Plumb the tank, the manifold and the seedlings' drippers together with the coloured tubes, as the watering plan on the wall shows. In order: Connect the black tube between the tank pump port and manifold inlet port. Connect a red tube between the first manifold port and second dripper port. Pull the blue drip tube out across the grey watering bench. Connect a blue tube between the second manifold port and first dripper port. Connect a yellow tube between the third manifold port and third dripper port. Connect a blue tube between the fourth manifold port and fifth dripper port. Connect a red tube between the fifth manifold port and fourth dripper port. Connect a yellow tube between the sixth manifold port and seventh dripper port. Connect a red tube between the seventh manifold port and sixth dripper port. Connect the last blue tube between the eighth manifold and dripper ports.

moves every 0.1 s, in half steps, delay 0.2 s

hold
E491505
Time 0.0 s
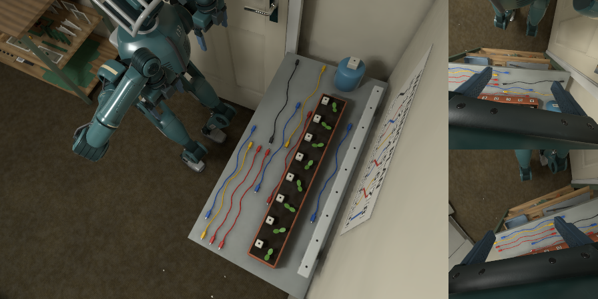C566 R423718385500600500560500580110e372698344 L463711445501600500559500581110e497678508

E472516
E455526
E454526
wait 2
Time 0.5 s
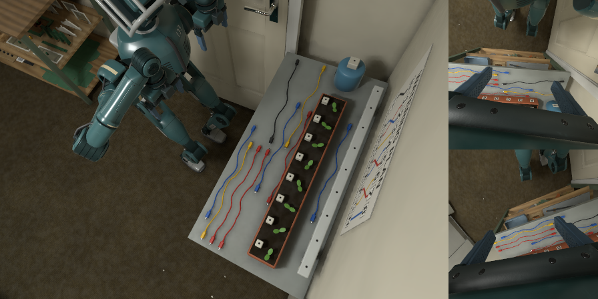C566 R423718385500600500560500580110e372698344 L463711446501600500559500581110e497678508

hold
hold
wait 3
R500498500 L500498500
R500488500e500488500 L500488500e500488500
R500472500e500472500 L500472500e500472500
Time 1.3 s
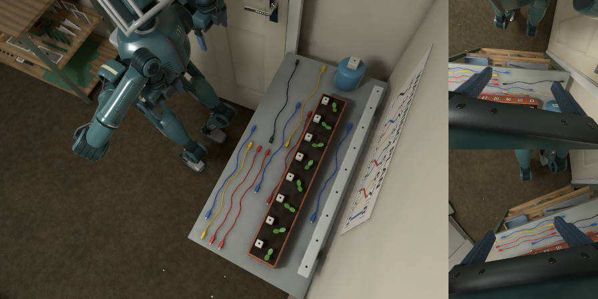C566 R423718385500600500560500580110e372698344 L463711446501600500559500581110e497678508

R500458500e500460500 L500458500e500460500
R500448500e501454501 L500450500e499456499
R500450500e501456501 L500452500e499456499
R500456500e501458501 L500456500e499458499
R500462500e500460500 L500460500e500460500
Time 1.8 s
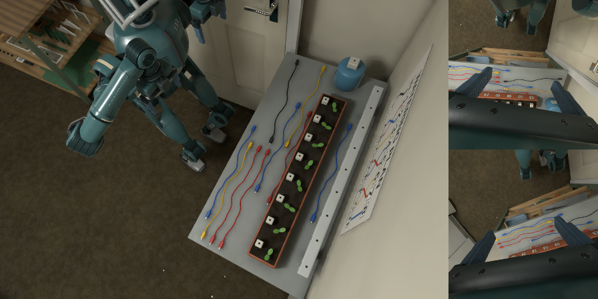C566 R423708385500600500560500580110e372690344 L463701446501600500559500581110e497670508

R500464500e500460500 L500462500e500460500
R500460500e500460500 L500460500e500460500
R500460500e500460500 L500460500e500460500
R500470500e499464499 L500470500e501462501
R500486500e497476497 L500486500e504474501
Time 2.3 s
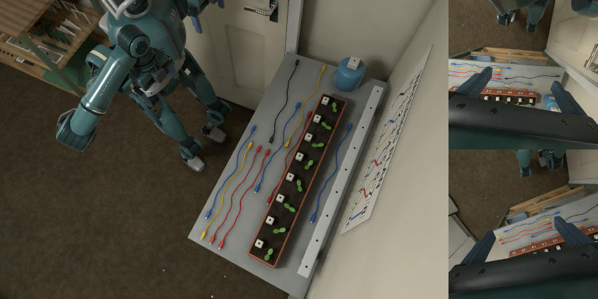C566 R423697385500600500560500580110e372678344 L463690446501600500559500581110e497658508

R500496500
hold
L500498500
hold
hold
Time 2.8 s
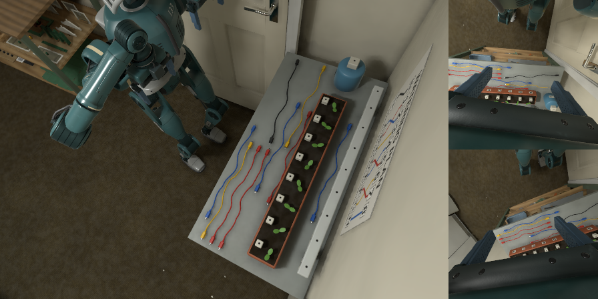C566 R423694385499600500560500580110e372673344 L463687446501600500559500581110e497653508

B500498500
B501494500
B502489500
B503484500
B503479500
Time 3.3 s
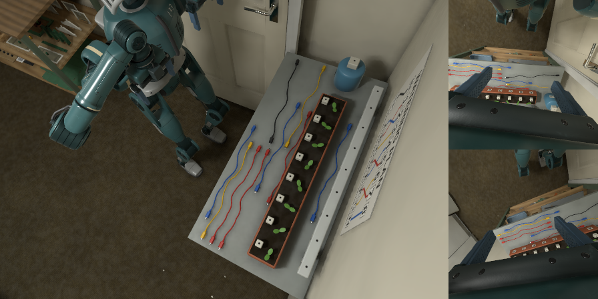C566 R423694384499600500560501580110e371673343 L462687444501600500559500581110e497653507

B503474500
B504470499
B505468499
B505467500
B505465500
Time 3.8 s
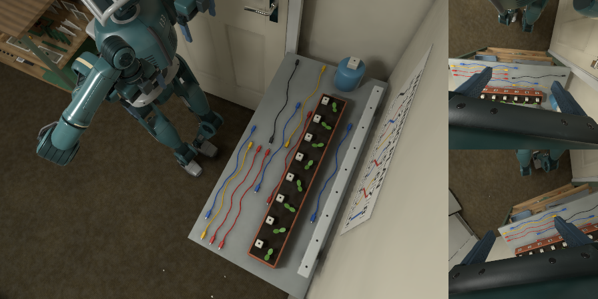C566 R416694371500600500560501580110e365673332 L455687432501600500559500580110e491653496

B505464500
B505465500
B505466499
B505468499
B505471500
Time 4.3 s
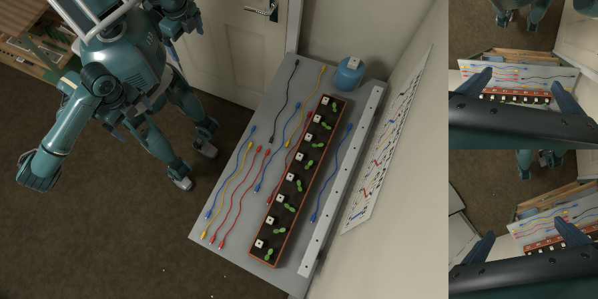C566 R406694354500600500560500580110e356673315 L446687414501600500559500580110e481653479

L500500500 B504475500
B503479500
B502483500
B502488500
B501493500
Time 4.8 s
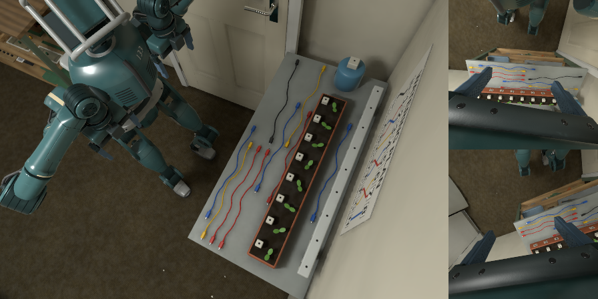C566 R399694340500600500560500580110e348673299 L439687401501600500560500580110e473653463

hold
hold
hold
R501500501
R503504506504500501500
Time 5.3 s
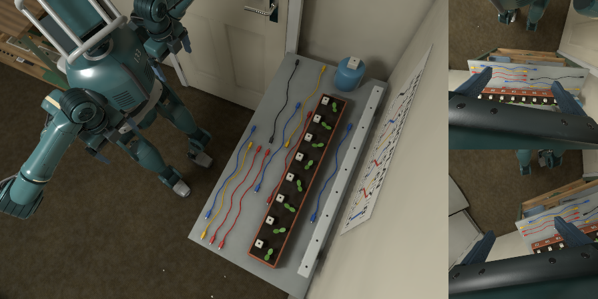C566 R398694339500600500560500580110e347673298 L438687400501600500560500580110e472653462

R506506514509500503500
R510508521511502503500e507498501
R516510529514504505500e507490504
R519514538519504507500e513492504
R522516546523506508500e517496502
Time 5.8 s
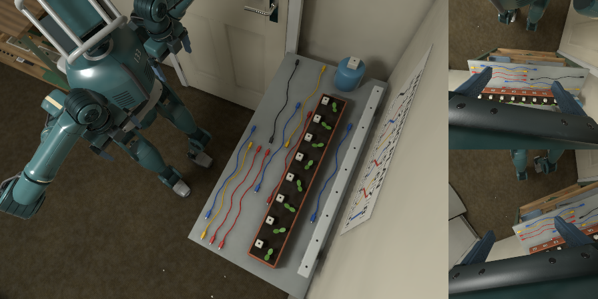C566 R400695342498600507561496579110e348673298 L438687399501600500560500580110e472653462

R525516552527510509500e518494504
R528514560531514511500e521492507
R533514564534516513500e524492507
R540514568537522516500e527492509
R545514571539528518500e527492509
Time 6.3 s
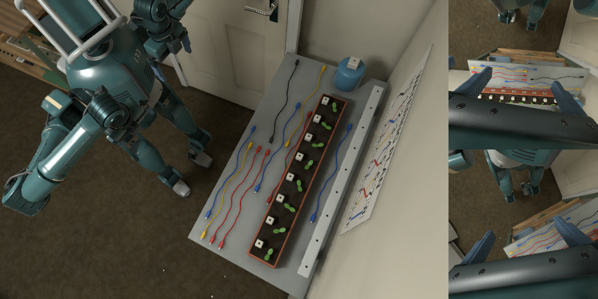C566 R407699357491594532569483570110e353671299 L438687399501600500560500580110e472653462

R552512570539534520500e529490511
R564512567537540522500e533490512
R575514561539546523500e534492513
R587518550537554525500e533490515
R600526537532562528500e534490516
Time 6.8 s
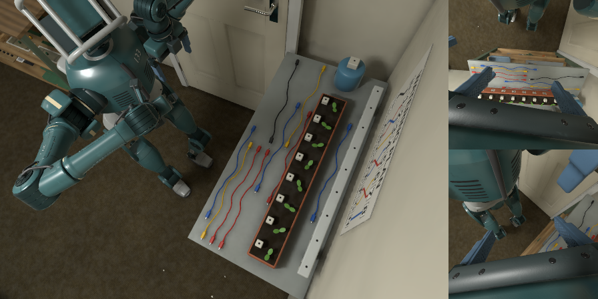C566 R422703376490575566590478538110e362668302 L438687399501600500560500580110e472653462

R612536522530568529500e537492519
R623548504528576532500e539494520
R633558486525582535500e543498522
R635572474526588539500e553508523
R635586469528592546500e561522523
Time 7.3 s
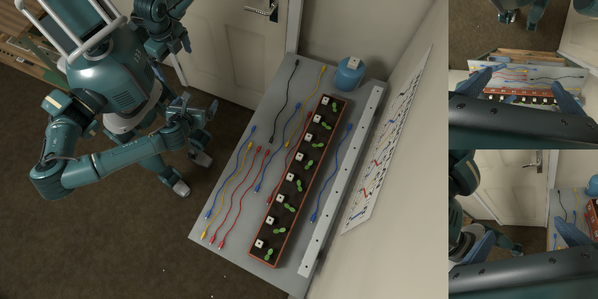C566 R453713382522553582596504472110e373666307 L438687399501600500560500580110e472653462

R629596466532596550500e567532525
R617596465541602553500e566538527
R598580458552608555500
R575548447565610554500
R548510438575610549500
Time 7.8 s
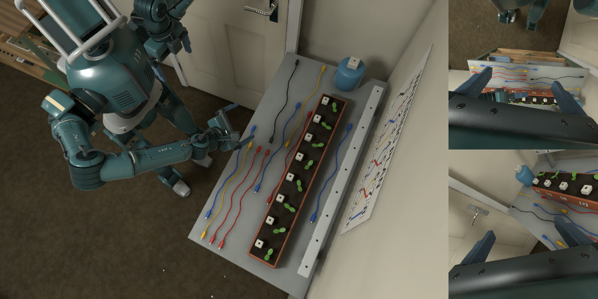C566 R487737372564551558527556422110e390672314 L438687399501600500560500580110e472653462

R523484436580606546500
R501478438583602543500
R486492439579598542500
R477518440563594544500
R472546440541584544500
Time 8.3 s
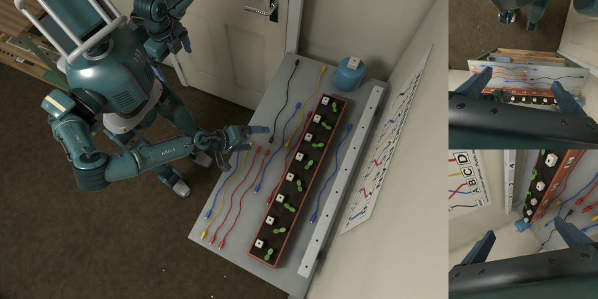C566 R495738356580556521443582501110e391675314 L438687399501600500560500580110e472653462

R468568447515568545500e521518509
R464578454500552547500e531532513
R458578463491540547500e534532519
R451572473488532547500e534530522
R446562481488526547500e534532522
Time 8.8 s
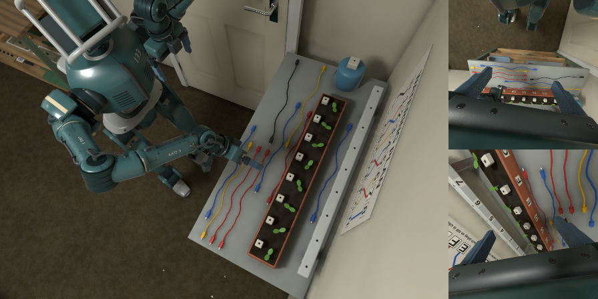C566 R485756340550586486437547562110e396681316 L438687399501600500560500580110e472653462

R440552490490524545500e530532521
R438544496491520544500e526532519
R439536503492518543500e526530522
R442526508492514540500e523526522
R445518511495512537500e520524519
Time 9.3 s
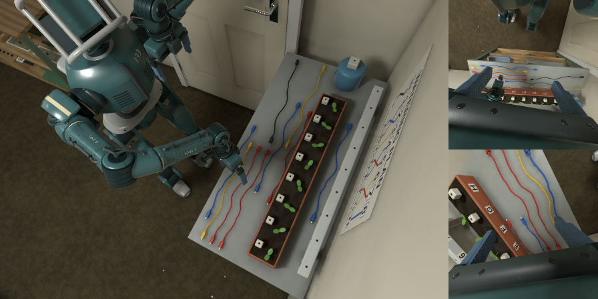C566 R470769338509596472437527572110e403688320 L438687399501600500560500580110e472653462

R449512512495510534500e517526517
R455508512495508531500e516522518
R461506512498506528500
R469502512499506524500
R473500510499504518500
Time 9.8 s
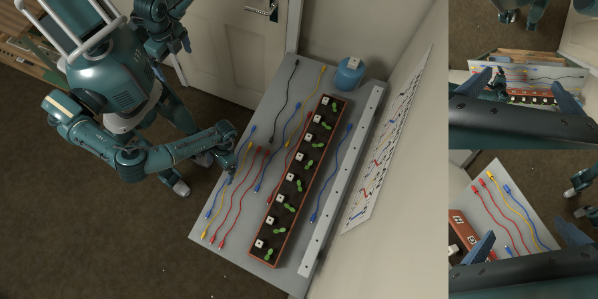C566 R456773341475592469438509578110e408695325 L438687399501600500560500580110e472653462

R479500508499502516500
R486498506500502511500
R492498503500502506500
hold
hold
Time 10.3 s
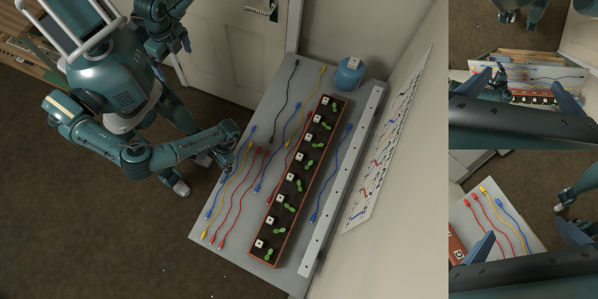C566 R450773344460587470440500580110e410697328 L438687399501600500560500580110e472653462

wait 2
L499502499500500503500
L493504496499498507500
L486504492496498510500
L480506489496498516500e503502500
L474508486496496521500e504504501
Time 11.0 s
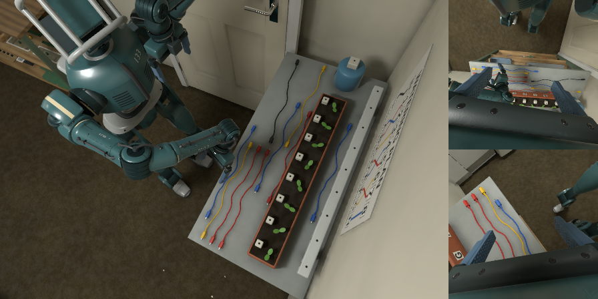C566 R450773344460587470440500580110e410697328 L437687399497600499559502581110e473653462

L467506482495494526500e506508500
L459504483494492533500e510514501
L452498484497490541500e511516505
L446488487497490547500e513516510
L443476490497488552500e514520514
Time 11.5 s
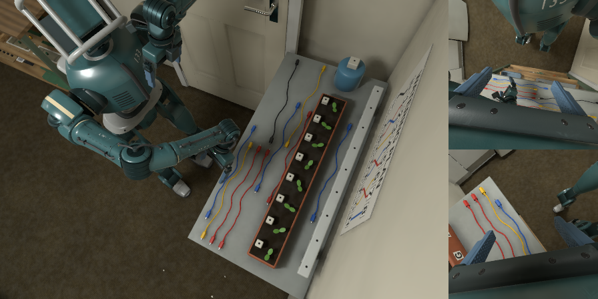C566 R450773344460587470440500580110e410697328 L426689394468595494550522584110e475656462

L445466491498486557500e517524517
L450456491500484561500e516526518
L457444487501480565500e516526521
L466430481504476568500e516528521
L478420476507474573500e516530521
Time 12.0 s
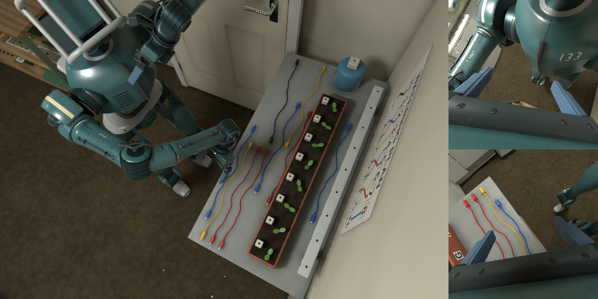C566 R450773344460587470440500580110e410697328 L411678392425564485518542589110e479662467

L498414470510470576500e515532522
L520410461514466577500e513534524
L543412455519464579500e512534525
L567418450523460580500e512536528
L591432449529458583500e511536529
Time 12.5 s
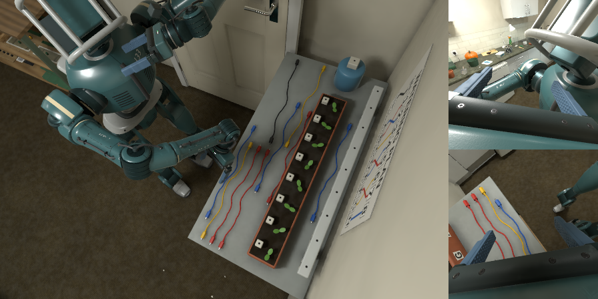C566 R450773344460587470440500580110e410697328 L411657384407511466469527591110e482669471

L612454447533458584500e508536530
L630480445539460584500e506536531
L642508447543460583500e505538530
L645538456547462584500e502536532
L641570466553466584500e499534533
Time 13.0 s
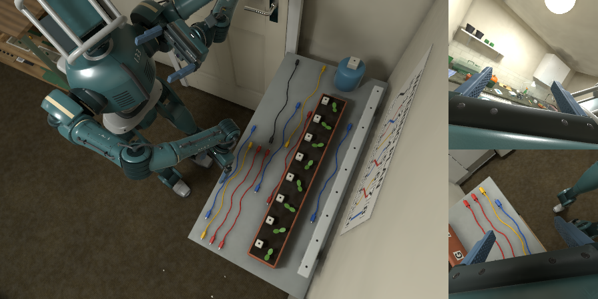C566 R450773344460587470440500580110e410697328 L444645367446464424440452565110e485680481

L630602475557470582500e498534531
L616640481564470581500e499536524
L590674478571472565500e503526508
L566690477574474544500e508516486
L552694483574476530500
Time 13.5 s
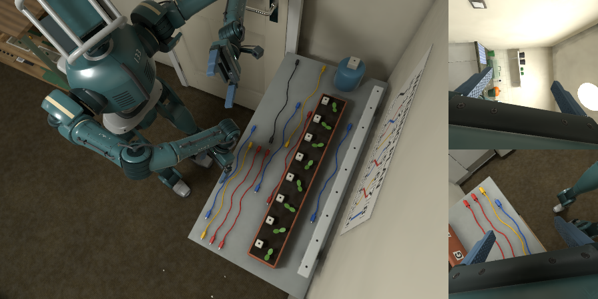C566 R450773344460587470440500580110e410697328 L475672360490490401482402512110e485688488

L547688500571474521500
L541678520571472515500
L538666539568470513500e511508466
L534650552565470510500e511514469
L531634563561470506500e509514467
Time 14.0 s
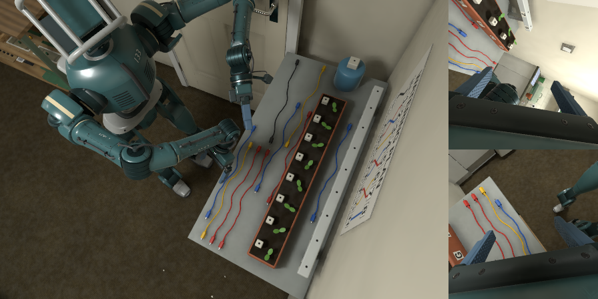C566 R450773344460587470440500580110e410697328 L488724360509555417511417446110e487691481

L527618570558470503500e508512472
L524602576554470502500e506512470
L520586577551472499500e506514473
L517570577548474496500e505512474
L514556575545476493500e505514474
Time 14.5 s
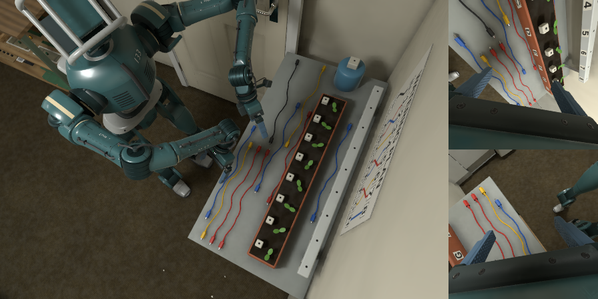C566 R450773344460587470440500580110e410697328 L496757379524590463534457417110e490695473

L513542570541478492500e504512479
L508532563535480492500e502510477
L510526556531482491500e502510483
L508518549528484491500e502512483
Re499504499 L505512544525486491500
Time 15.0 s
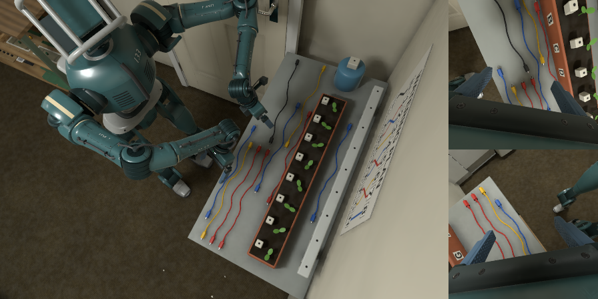C566 R450773344460587470440500580110e410697328 L500770398534594505551486415110e491699467

L504508537521490492500
L503504528517492494500
L503502520511494494500
L500502514508496497500
hold
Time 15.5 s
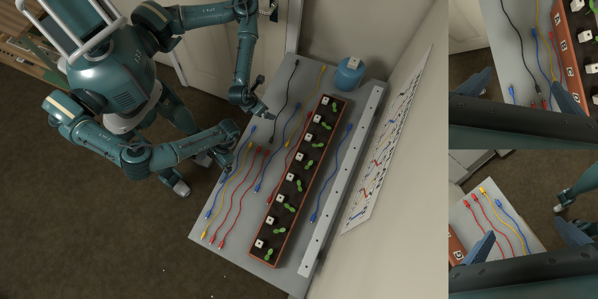C566 R450773344460587470440500580110e410698328 L502772408539588527559498419110e491701464

L501500501
hold
L500500500
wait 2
R500500500500500500460 L500500500500500500460
R500500500500500500460 L499500499501500499460
R500502500499500501460 L499500499501500499460
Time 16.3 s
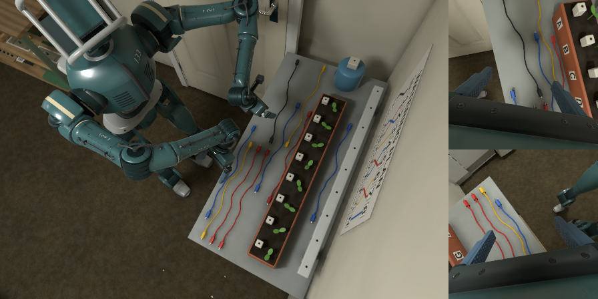C566 R450773344460587470440500580110e410698328 L502773409540587530560500420110e491701463

R500502500499500501460 L500502497500500500460
R500500500500500500460 L501502499500500500460
R500500500500500500460 L500500500500500500460
R500500500500500500460 L499498501500500500460
R500500500500500500462 L500500500500500500462
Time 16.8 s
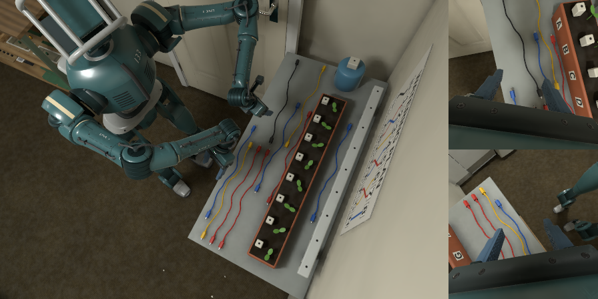C566 R450773344460586470440500580069e410698328 L502773409540586530560500420069e491701462

hold
L500500500
hold
hold
hold
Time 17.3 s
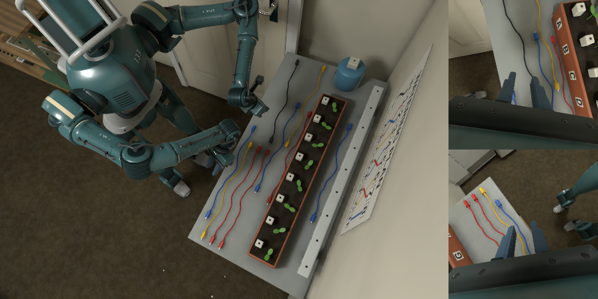C566 R450773344460586470440500580026e410698328 L502773409540586530560500420026e491701462

B501500503
B503501513
B505502527
B508504540
B511505551
B513506561
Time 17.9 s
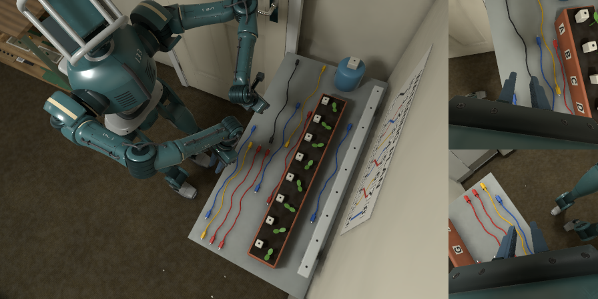C566 R454773346461587468437500578026e415698330 L503773414539586532563500422026e491701467

B514507568
B514508571
B514508572
B514508570
B513507566
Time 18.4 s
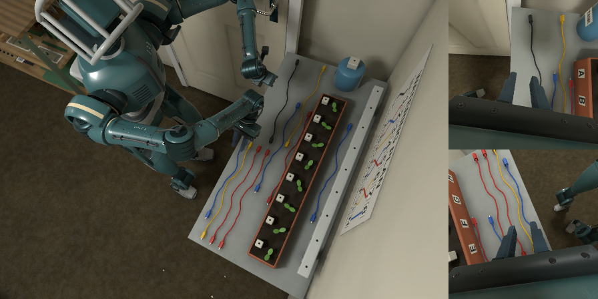C566 R478773368470586460420500561026e444698342 L509773445530586540580500440026e484701494

B512506558
B510505549
B508504537
B505502524
B502501510
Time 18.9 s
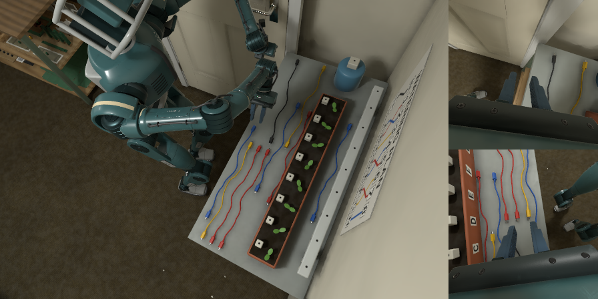C566 R495773394480586454408500540026e468698362 L508773477520586546592500460026e472701518

hold
hold
hold
hold
R504508499 L514508499
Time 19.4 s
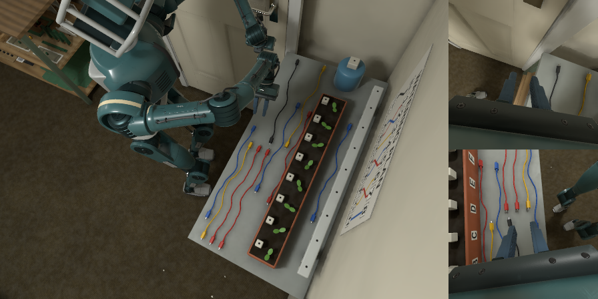C566 R498773400482586453407500536026e472698366 L507773483518586547593500464026e469701522

R510518498 L530516497
R520530497 L552530495
R526540498 L572540492
R531546499 L584546491
R532550496 L588548490498500499500
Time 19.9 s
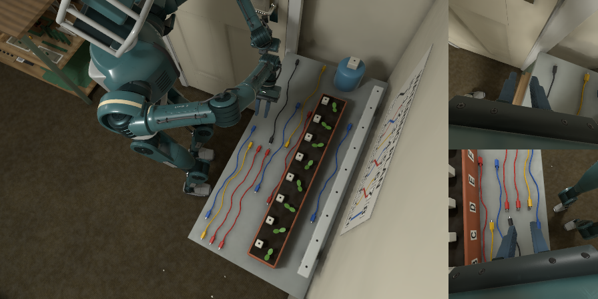C566 R500777399482586453407500536026e473701367 L513776482518586547593501464026e472703519

R530548497 L586546491
R528544497 L578542491e523528434
R520532497 L560532493
R514520497 L538520497
R508510498 L518510498
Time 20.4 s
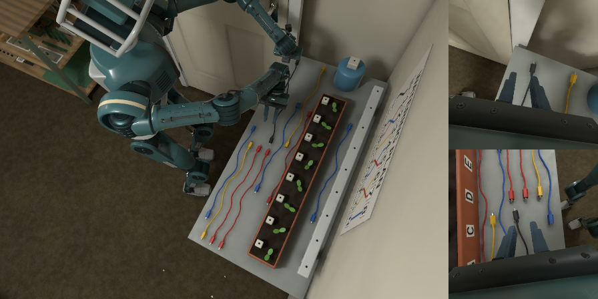C566 R509790398482586453407500536026e472713375 L538790479517587547594501465026e479713500

hold
L502500500
R500500500502500500500
hold
hold
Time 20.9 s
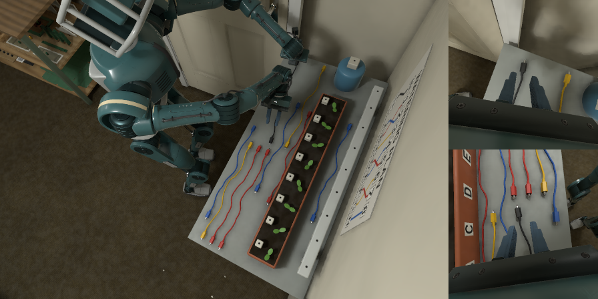C566 R510792398482586453407500536026e471714375 L541792479517587547593500465026e479715498

R501508496 L501510504
R499518488 L504520507
R499532478500498500500 L505532511
R499542469e499512486 L506542515500498498500
R498544468 L506546517
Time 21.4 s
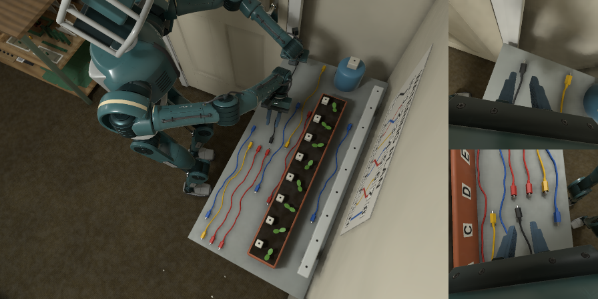C566 R510794396482587453407500536026e471715374 L542795480517587547593500465026e479716497

R499542471 L508544516
R498538476 L508538515
R497530480 L505530513
R497520488 L504520509
R497512495 L501512506
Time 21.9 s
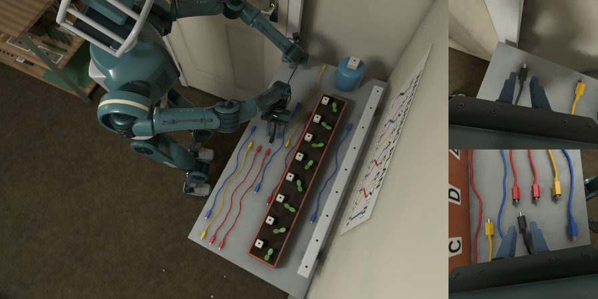C566 R509806388482587453406500535026e471721371 L543806484517587547594500465026e478723494

R499506496 L501506504
hold
hold
R500504498498500500474 L500502502502500500474
hold
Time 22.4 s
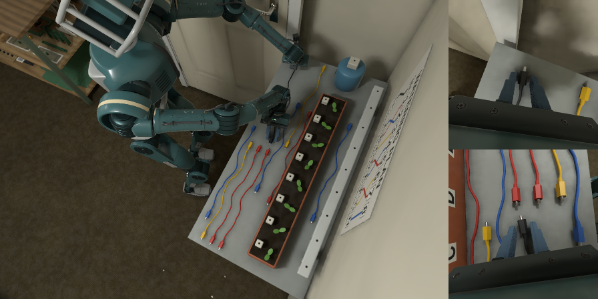C566 R509808387483587454406500535026e470722370 L544809485517587546594500465026e478725493

L502502501500500500500
L502504500
hold
hold
R503494505506498499500 L498492492494500501500
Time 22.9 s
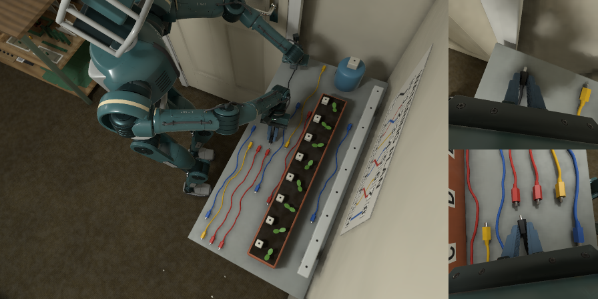C566 R509808387482586453406500535015e470722370 L544809486517586547594500466014e478726493

R505480513512498497500 L494478483487500505500
R510456524521500493500 L491456473479500507500
R513442534528502489500 L489444464473500509500
R514438532528504487500e506446451 L491440455470496505500e501462529
R514444523525508485500e500450451 L497446447469490501500
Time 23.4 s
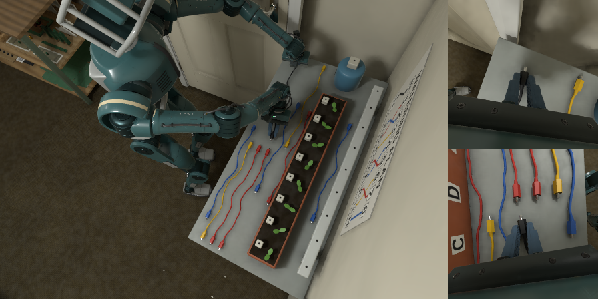C566 R511802391487592463406500534015e472717365 L543802481514592537594499465014e478722498

R515452509523514484500e498458449 L508454442472486497500
R514460497518520483500e493466446 L515462438475480490500
R515464492516522482500 L519466435476478487500
R514466490514522480500 L521466437476476485500
R514466488514522480500 L523468436476476485500
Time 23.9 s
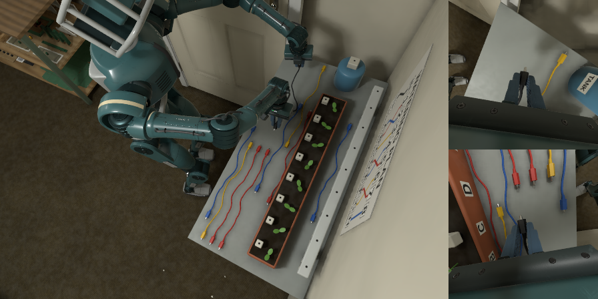C566 R515787394501599486413508548015e471703348 L544788464515598511597487482014e478715501

R514464488516522480500 L523468436476478485500
R514466488516522480500 L524466438478476485500
R514466488514522480500 L524466438477476483500
R516464488514520480500 L524466438475476484500
R516464488514520480500 L522466439476476485500e508488482
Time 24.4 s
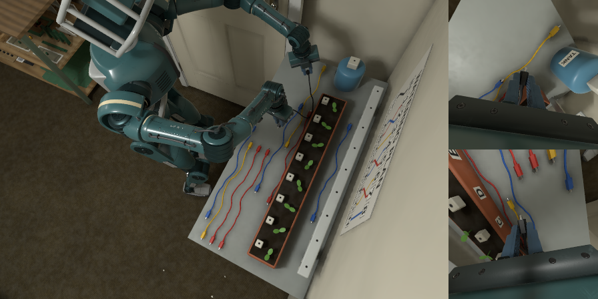C566 R518778391517598496426515566015e467698338 L550780448527596496596473506014e479714499

R513464486514522480500 L521464437478478485500e504488483
R515464486514522480500 L524464438478478485500
R516464488516522480500 L524466438476476485500
R516464488516522480500e481484472 L524466440476476485500
R513462486514522480500 L522464439478476485500
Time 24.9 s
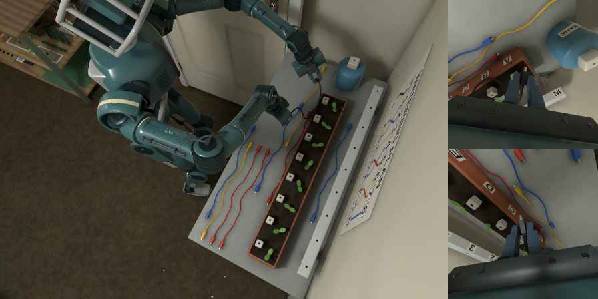C566 R522768387536593503445518581015e463693328 L556770431543589483587465535014e480712494

R513462486514522480500 L522462441478476485500
R513464486514520480500 L523464445478478485500
R513466486512518483500 L522468449480480486500
R510472491509514487500 L515474461485484489500
R507482494506510490500 L510480475490490492500
